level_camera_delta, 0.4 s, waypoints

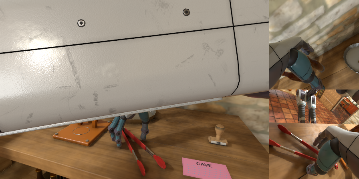R -4 307 512, 0 100 0, -91 0 -41, 76, tips 21 10 153, 30 108 155, 6 106 155. L -239 15 817, 0 100 0, -31 0 -95, 119, tips 21 14 152, 30 -130 154, 6 -130 154. Camera 332, 1 24 97, 100 -2 0

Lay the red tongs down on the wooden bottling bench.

R500481500500500500499t500500500i500499500m500500500
